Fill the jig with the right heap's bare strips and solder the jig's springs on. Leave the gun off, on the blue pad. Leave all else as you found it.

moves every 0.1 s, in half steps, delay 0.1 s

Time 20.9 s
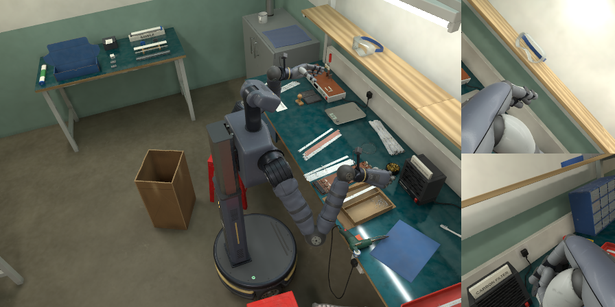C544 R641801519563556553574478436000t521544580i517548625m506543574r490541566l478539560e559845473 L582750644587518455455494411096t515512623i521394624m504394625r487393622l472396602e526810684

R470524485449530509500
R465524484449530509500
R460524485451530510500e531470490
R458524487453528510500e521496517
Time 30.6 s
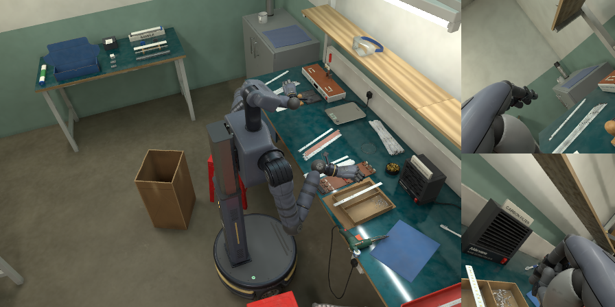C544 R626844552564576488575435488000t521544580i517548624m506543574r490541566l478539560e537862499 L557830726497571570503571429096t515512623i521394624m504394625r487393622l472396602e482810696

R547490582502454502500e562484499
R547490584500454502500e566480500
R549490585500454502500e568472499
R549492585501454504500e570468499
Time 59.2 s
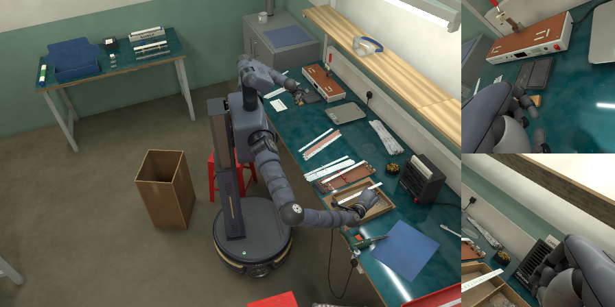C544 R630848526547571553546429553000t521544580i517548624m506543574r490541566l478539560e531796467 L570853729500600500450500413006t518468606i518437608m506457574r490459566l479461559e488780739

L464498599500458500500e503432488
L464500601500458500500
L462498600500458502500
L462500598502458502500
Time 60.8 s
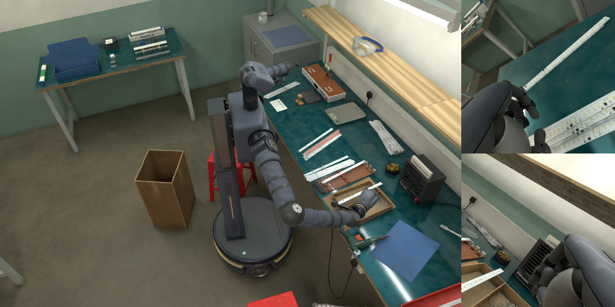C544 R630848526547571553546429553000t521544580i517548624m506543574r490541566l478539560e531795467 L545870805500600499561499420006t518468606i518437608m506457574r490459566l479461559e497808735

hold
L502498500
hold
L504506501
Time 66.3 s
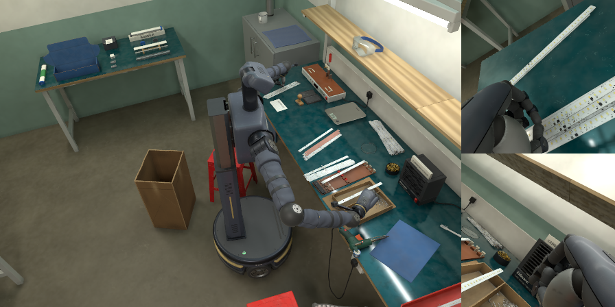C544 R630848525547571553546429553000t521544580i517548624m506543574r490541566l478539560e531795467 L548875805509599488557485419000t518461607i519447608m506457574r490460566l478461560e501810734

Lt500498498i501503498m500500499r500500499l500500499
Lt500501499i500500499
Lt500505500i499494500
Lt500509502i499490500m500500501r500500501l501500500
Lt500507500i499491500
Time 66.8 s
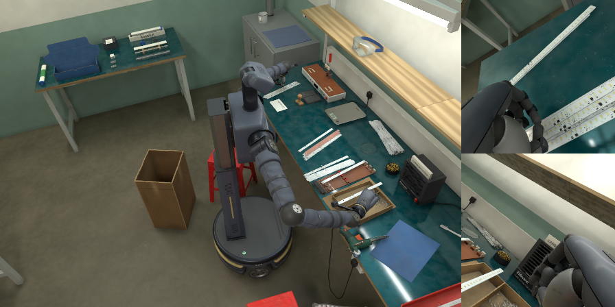C544 R630848526547571553546429553000t521544580i517548624m506543574r490541566l478539560e531795467 L548875805509599488557485419000t518463606i519445608m507457573r490460565l478461559e501810734

Lt500504500
hold
hold
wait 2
L498516502500502500500
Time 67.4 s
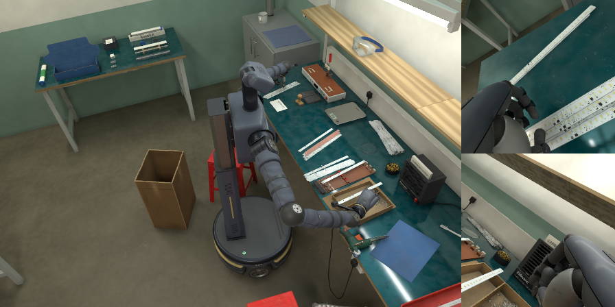C544 R630848526547571553546429553000t521544580i517548624m506543574r490541566l478539560e531795467 L548875805509599488557485419006t518468606i518437608m507457574r490460566l479461559e501810734

L498532502498504500500
L498532502498504500500
L500520500
L498510500
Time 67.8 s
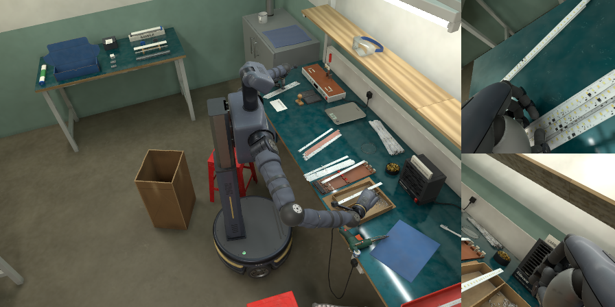C544 R630848526547571553546429553000t521544580i517548624m506543574r490541566l478539560e531795467 L548880806509599487555484418006t518468606i518437608m507457574r490460566l479461559e502812733

hold
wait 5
L500502500
hold
hold
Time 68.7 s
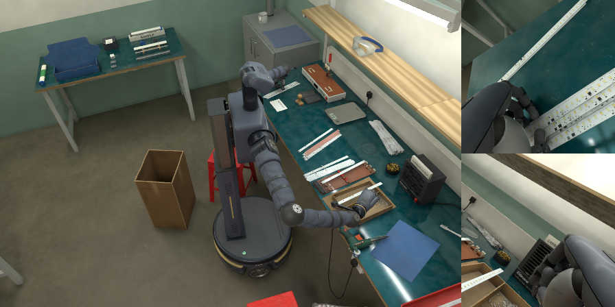C544 R630848526547571553546429553000t521544580i517548624m506543574r490541566l478539560e531795467 L548881806509599487555484418006t518468606i518438607m507457574r490460566l479461559e503813733

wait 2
L500502498502500502500
L502502498505500505500
L502502498507500504500
Li499499501
Lt500501500
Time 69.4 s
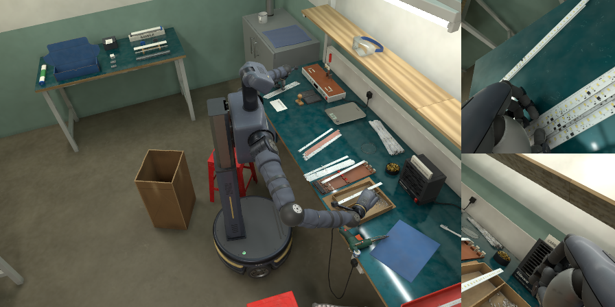C544 R630848526547571553546429553000t521544580i517548624m506543574r490541566l478539560e531795467 L548881805507599490555488417006t518468606i518438607m507457574r490460566l479461559e503813733

hold
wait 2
Lt500496501i500504501
Lt500495500
Lt500496500i501505500
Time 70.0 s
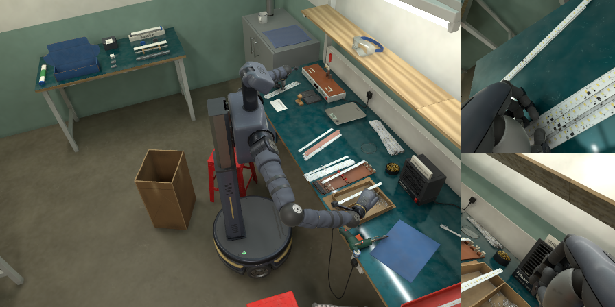C544 R630848525547571553546429553000t521544580i517548624m506543574r490541566l478539560e531795467 L548881805507599491555489417004t518467607i518439608m507457574r490460566l479461559e502813733

L500502500t500501499i500501499
Lt500499498i500503498m500500499r500500499l500500499
Lt501497497i501505497m500500497r500500497l500500497
L500500500i501504498
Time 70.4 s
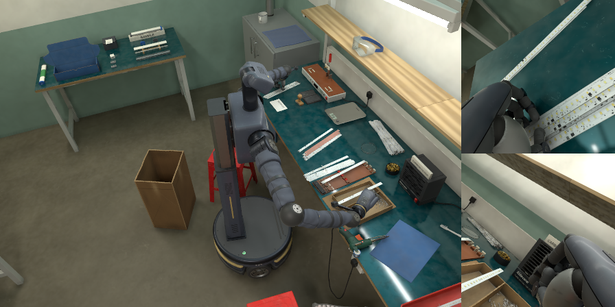C544 R630848526547571553546429553000t521544580i517548624m506543574r490541566l478539560e531795467 L548881806507599491555489417004t518467606i518440607m507457574r490460566l479461559e502813733

Lt500495498m500500497r500500497l501500497
Lm500500497r500500497
Lm500500497l500499498
Lm500500497r499500497l500500498
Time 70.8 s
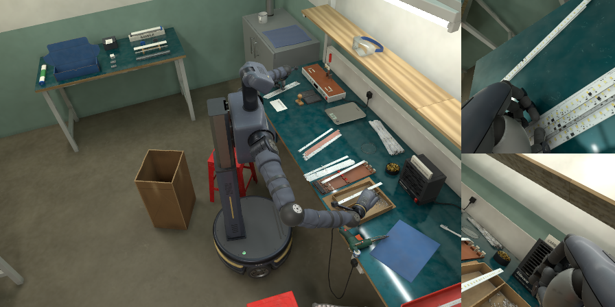C544 R630848526547571553546429553000t521544580i517548624m506543574r490541566l478539560e531795467 L548881805507599491555489417003t518467606i519440607m507457570r491460562l479461555e502813733

L500498500
L500492500500500502500m500500497r500499497l500499498
L500486500
L500482500m500500497r500499498l500499498
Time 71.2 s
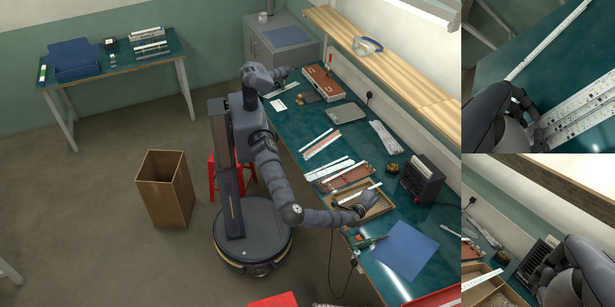C544 R630848526547571553546429553000t521544580i517548624m506543574r490541566l478539560e531795467 L548880805506599490555489417003t518467606i519440607m507456566r490459559l479460553e502813733

L500478500
L498472502m500499498r499499498l500499499
L500468500
L500468500
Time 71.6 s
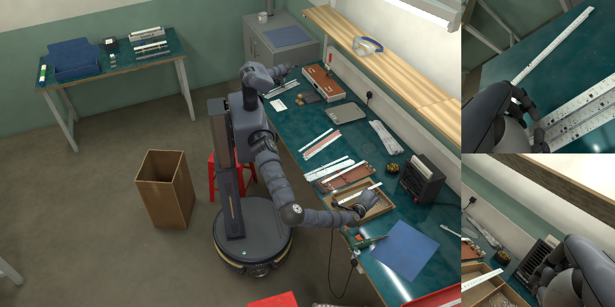C544 R630848526547571553546429553000t521544580i517548624m506543574r490541566l478539560e531795467 L548875806506599491555489417004t517467606i519440607m507456563r490458556l478459551e501811734

L500474500
hold
hold
L500500500
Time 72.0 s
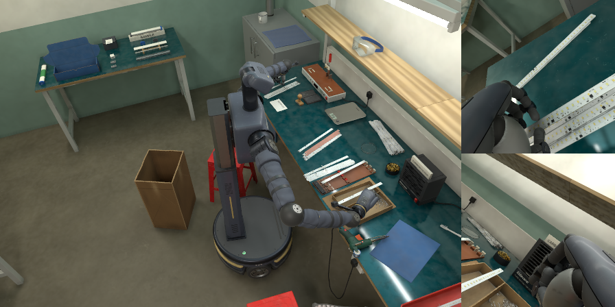C544 R630848526547571553546429553000t521544580i517548624m506543574r490541566l478539560e531795467 L548870806506599491555489417004t517467606i519440607m507456563r490458556l478458551e499809735

hold
L499482485500508498500e469476510
L501454457500522498500e433414524
L501436433502532498500e432346530
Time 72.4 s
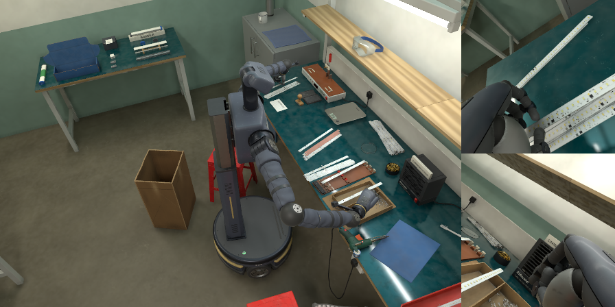C544 R630848526547571553546429553000t521544580i517548624m506543574r490541566l478539560e531795467 L548868803506599491551489415004t517467606i519440607m507456563r490458556l478458551e497807735

L504434419500534498500e456312513
L505440413498534498500e482326496
L509448412497536497500e492356482
L514458411497536497500
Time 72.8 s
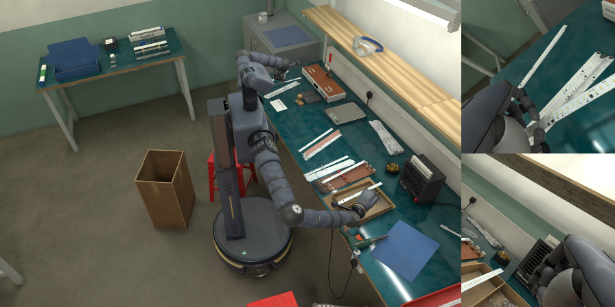C544 R630848525547571553546429553000t521544580i517548624m506543574r490541566l478539560e531796467 L549854786505599491528490404004t517467606i519440607m507456563r490458556l478458551e487772738

L516472407498536498500
L525480407501536496500
L531490406499536496500
L533498405498534498500
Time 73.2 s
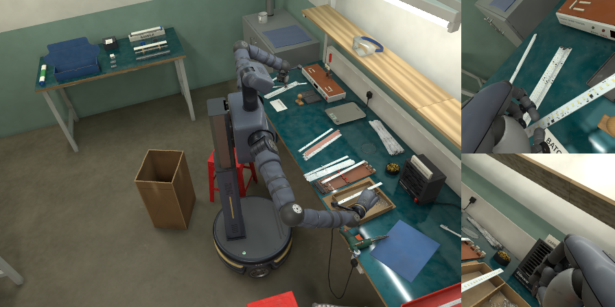C544 R630848525547571553546429553000t521544580i517548624m506543574r490541566l478539560e531795467 L554849766504599490501490401004t517467606i519440607m507456563r490458556l478458551e485755734

L535500405500534498500
L535500407501534496500
L533500407501534496500
L533500405499534496500e507518508
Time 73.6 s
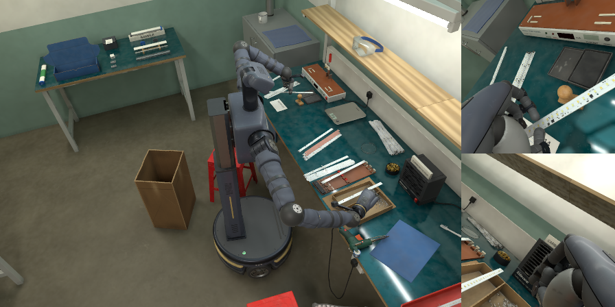C544 R630848526547571553546429553000t521544580i517548624m506543574r490541566l478539560e531795467 L562849746504599490475491404004t517467606i519440607m507456563r490458556l478458551e485756735

L533500407498534498500e510530510
L535500407500534498500e511546515
L535502405500536498500
L533502407500534498500
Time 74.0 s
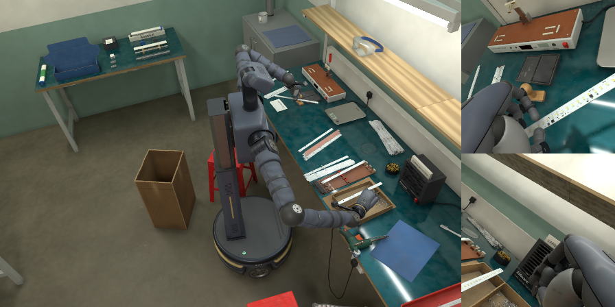C544 R630848525547571553546429553000t521544580i517548624m506543574r490541566l478539560e531795467 L569849725503599489451492413004t517467606i519440607m507456563r490458556l478458551e487763737

L532502411501532496500
L532502413501532496500e510678494
L532502409501534496500e531654478
L536502403501536496500
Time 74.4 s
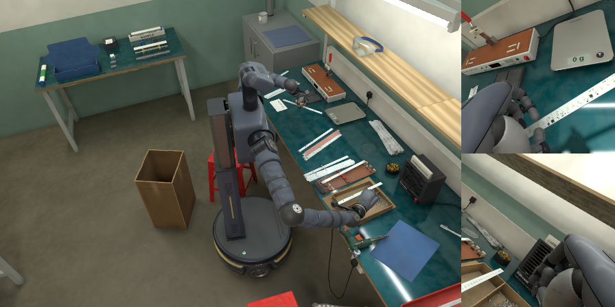C544 R630848526547571553546429553000t521544580i517548624m506543574r490541566l478539560e531795467 L576849706502599489431494428004t517467606i519440607m507456563r490458556l478458551e489794738

L536506403500534498500t501495498i500504499r500499500
L535506405500534498500
L532506411501536496500
L529508414499536496500
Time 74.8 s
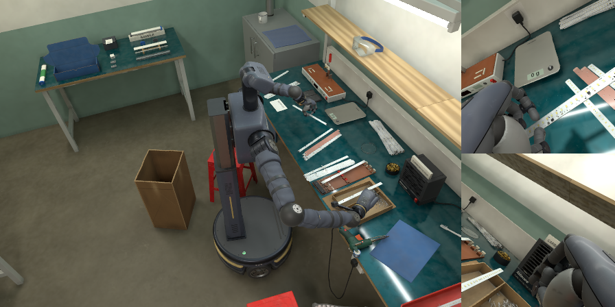C544 R630848526547571553546429553000t521544580i517548624m506543574r490541566l478539560e531795467 L584850685501599490414496448004t518467606i518440608m507456563r490457556l478458551e501817731

L528508418499536496500
L528508420501538496500
L527510422501538496500
L527512422500538498500
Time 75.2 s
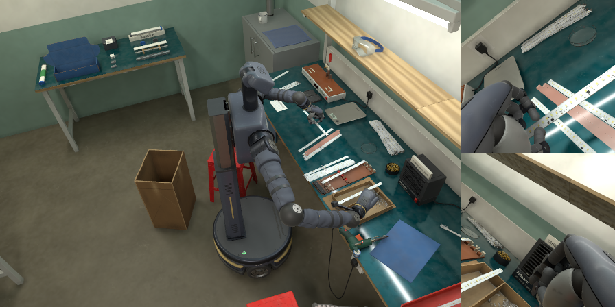C544 R630848525547571553546429553000t521544580i517548624m506543574r490541566l478539560e531795467 L590852667501600490403499475004t518466606i518440608m507456563r490457556l478458551e512827724

L527512422500538498500i501505498
L527512422501538496500
L528512420501538496500
L528512420499536496500
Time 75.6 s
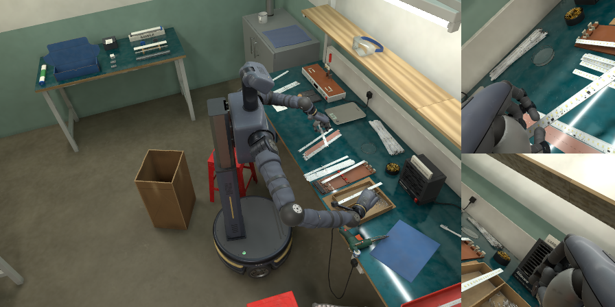C544 R630848526547571553546429553000t521544580i517548624m506543574r490541566l478539560e531795467 L596855650500600491400500503004t518467606i518440609m507456563r490457556l478458551e522832716

L527514422499536496500
L527514422501538496500
L527514422501538496500e547500461
L527512422501538496500
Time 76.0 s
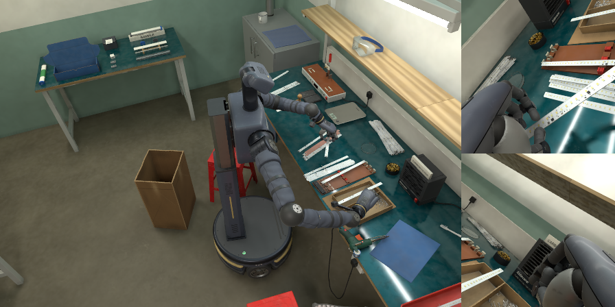C544 R630848526547571553546429553000t521544580i517548624m506543574r490541566l478539560e531795467 L603858633500600492405503531004t518467606i518440609m507456563r490457556l478458551e532835707

L527512422501536496500
L527514422500536498500
L527514422498538498500
L527512422499538496500
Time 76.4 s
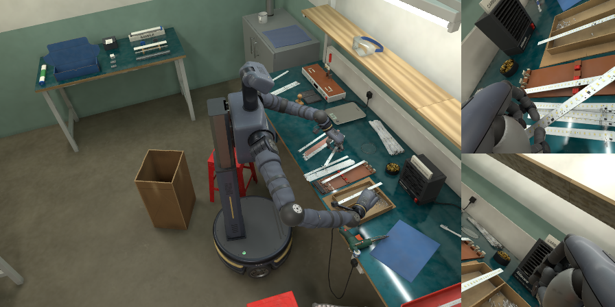C544 R630848526547571553546429553000t521544580i517548624m506543574r490541566l478539560e531795467 L609861616500600493417504556004t518467606i518440609m507456563r490457556l478458551e542835697

L527512422501538496500
L527512422501536496500
L528514420501536496500
L527516424501536496500e544474442
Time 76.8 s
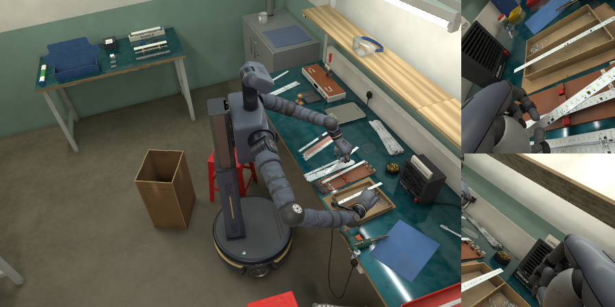C544 R630848526547571553546429553000t521544580i517548624m506543574r490541566l478539560e531795467 L615864599500600494437505577004t518467606i518440609m507456563r490457556l478458551e552833685

L525522434501536496500e537476445
L519530451498528498500e521490451
L508540471498514498500
L505536489
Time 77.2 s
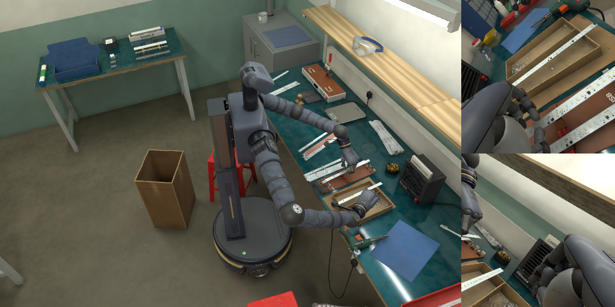C544 R630848525547571553546429553000t521544580i517548624m506543574r490541566l478539560e531795467 L620869586500600494456506590004t518467606i518440609m507456563r490457556l478458551e560829672

hold
L500504502
hold
Li501506497
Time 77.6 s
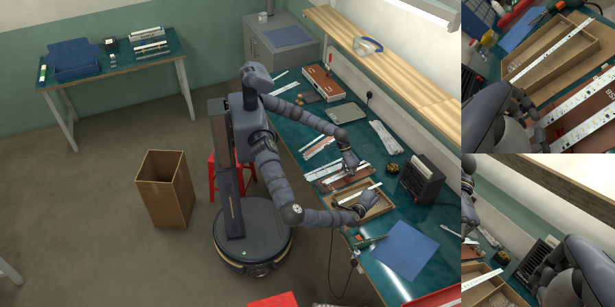C544 R630848525547571553546429553000t521544580i517548624m506543574r490541566l478539560e531795467 L620873585501600494457506590004t518467606i518440609m507456563r490457556l478458551e559830670

L503500495
L509500479498504498500
L511502470497508495500
L511506468497508493500
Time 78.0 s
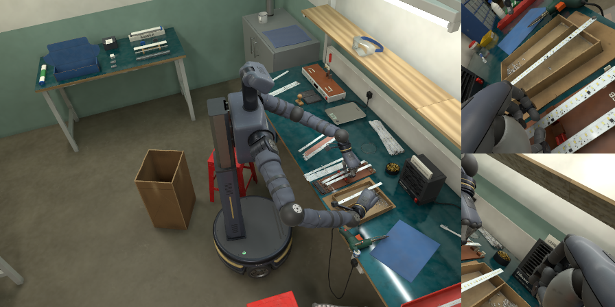C544 R630848526547571553546429553000t521544580i517548624m506543574r490541566l478539560e531795467 L621873582502600493459507591004t518467607i518441608m507456563r490457556l478458551e560830668

L510508475497506495500
L505510487
L503510497
hold
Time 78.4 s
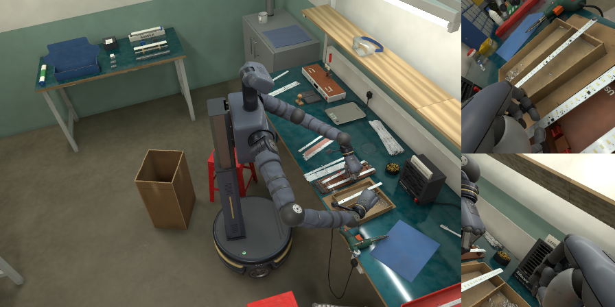C544 R630848525547571553546429553000t521544580i517548624m506543574r490541566l478539560e531795467 L623875578504600491462510592004t518467607i518441608m507456563r490457556l478458551e561830663

hold
hold
L500504500504500501500
L500508500507502504500
L500508500
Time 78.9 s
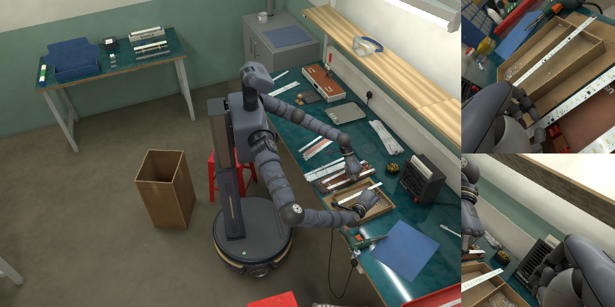C544 R630848526547571553546429553000t521544580i517548624m506543574r490541566l478539560e531795467 L623876578504600493462508592004t518467607i518441608m507456563r490457556l478458551e561830663

L500508500502500500500
L498506500
L498504500
L500504500
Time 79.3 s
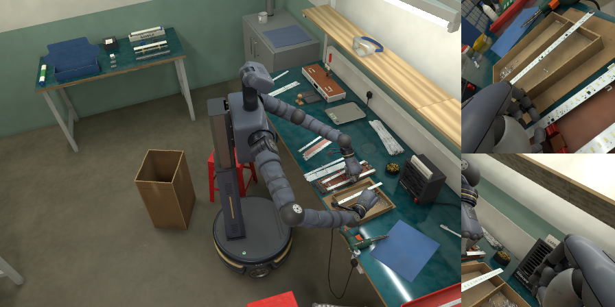C544 R630848526547571553546429553000t521544580i517548624m506543574r490541566l478539560e531795467 L623878578503600495462506592004t518467607i518441608m507456563r490457556l478458551e561830661

L500502500
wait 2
Lt500498499i500503498
Lt499500500i500501500
Lt500502500i500498500
Lt500503501i500497500
Lt500502500m500500501
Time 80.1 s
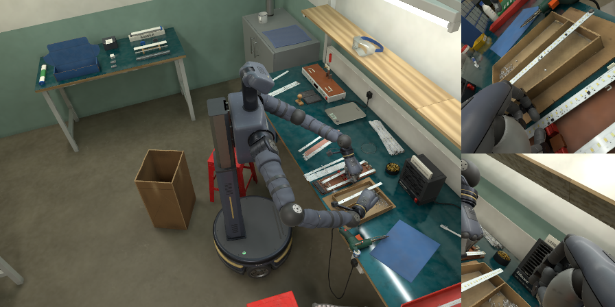C544 R630848525547571553546429553000t521544580i517548624m506543574r490541566l478539560e531795467 L623878578503600495462506592005t518468607i518440608m507456563r490457556l478458551e561830661

Li500498500m500501505r500502504l500500503
Lm500502507r500501504l500501504
Lt500499500m500501507r500501507l501503504
Lm500500506r500501505l501502504
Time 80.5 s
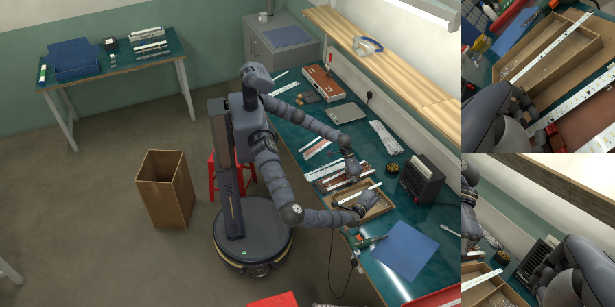C544 R630848525547571553546429553000t521544580i517548624m506543574r490541566l478539560e531795467 L623878578503600495462506592007t518470607i518437608m507457569r490459560l478459554e561830661

Lr500501505l500500503
Lr500500502l500500503
L500492500r500500501
L500480500r500500501
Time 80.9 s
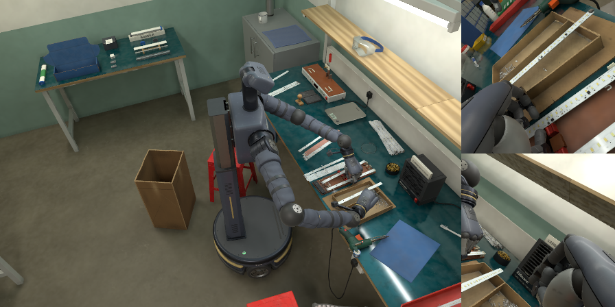C544 R630848525547571553546429553000t521544580i517548624m506543574r490541566l478539560e531795467 L623878578503600495462506592007t518469607i518437608m507457574r490460565l478460558e561830661

L497472505
L492470517502496500500
L487480532503492503500
L482492543505490503500
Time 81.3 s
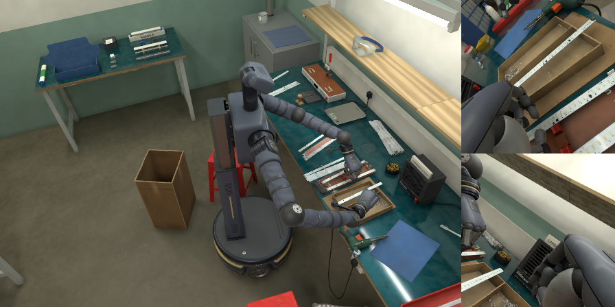C544 R630848525547571553546429553000t521544580i517548624m506543574r490541566l478539560e531795467 L622873580503600496461505592007t518469607i518437608m507457574r490460566l478461559e561829664

L478502553505488503500
L476504554505488505500
L480504543503490505500
L491502521
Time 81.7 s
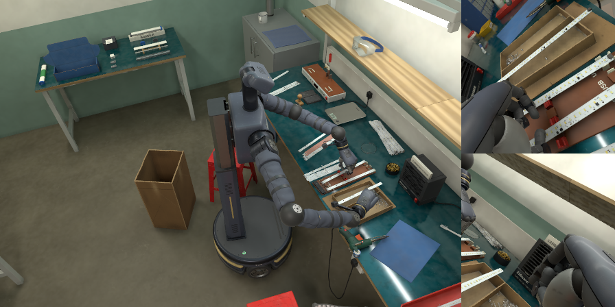C544 R630848526547571553546429553000t521544580i517548624m506543574r490541566l478539560e531795467 L617873591500600500453500588007t518469607i518437608m507457574r490460566l478461559e558830674

hold
hold
hold
hold
